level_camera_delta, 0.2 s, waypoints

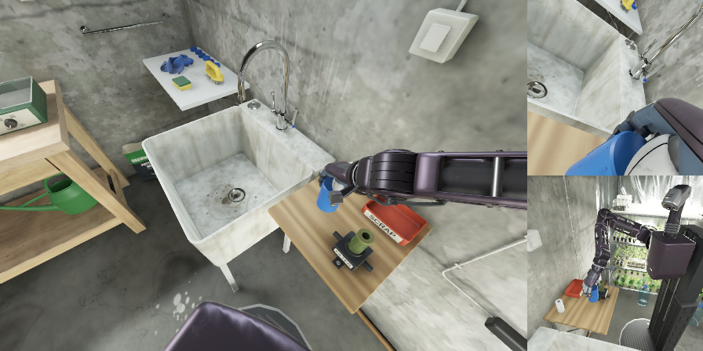R 158 404 278, -1 100 -1, -22 0 98, 46, tips 14 9 104, 18 66 105, 2 70 105, -11 65 103, -23 63 92. Base. Camera 548, 0 77 63, 100 0 0

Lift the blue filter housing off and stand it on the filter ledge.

R499552503500504500485t499528494i499487498m502491498r502495499l500500500 B501500500
